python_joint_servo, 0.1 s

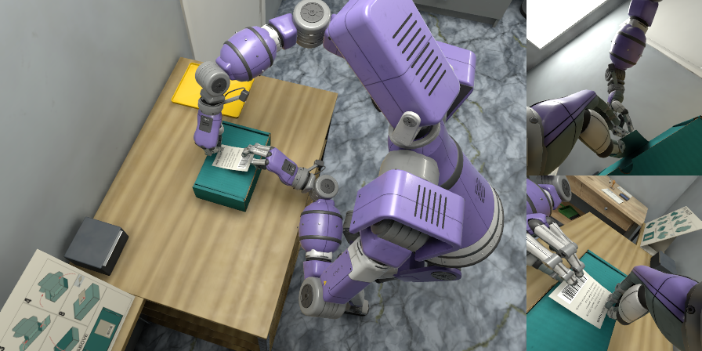R joints 123 20 -103 74 114 -61 -38, 550 3 976, -1 -21 -98, 7 98 -21, 0, tips 14 41 123, 24 49 125, 6 49 125, -10 41 60. L joints 45 29 -74 124 -77 -74 84, 450 11 978, 93 -5 -36, -36 2 -93, 28, tips 15 -24 125, 23 -67 126, 6 -67 125, -10 -40 66. Torso joints 432. Base. Camera 225 572 1994, 15 -45 -88, -96 -29 -2
right.servo_j([2.140, 0.342, -1.795, 1.294, 1.995, -1.068, -0.662])
right.gripper.move(0.000)
right.move_thumb(0.014, 0.041, 0.123)
right.move_index(0.024, 0.049, 0.125)
right.move_middle(0.006, 0.049, 0.125)
right.move_ring(-0.010, 0.041, 0.060)
left.servo_j([0.788, 0.507, -1.297, 2.158, -1.351, -1.293, 1.474])
left.gripper.move(0.028)
left.move_thumb(0.015, -0.024, 0.125)
left.move_index(0.023, -0.067, 0.126)
left.move_middle(0.006, -0.067, 0.125)
left.move_ring(-0.010, -0.040, 0.066)
torso.move(0.432)
base.move(0.000, 0.000, 0.000)

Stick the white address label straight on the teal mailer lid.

right.servo_j([2.143, 0.352, -1.796, 1.325, 1.987, -1.061, -0.641])
right.move_thumb(0.014, 0.043, 0.122)
right.move_index(0.023, 0.050, 0.125)
right.move_middle(0.006, 0.048, 0.124)
right.move_ring(-0.010, 0.041, 0.059)
left.servo_j([0.799, 0.502, -1.285, 2.143, -1.336, -1.281, 1.480])
left.gripper.move(0.027)
left.move_thumb(0.016, -0.025, 0.125)
left.move_middle(0.007, -0.067, 0.125)
left.move_ring(-0.010, -0.040, 0.065)
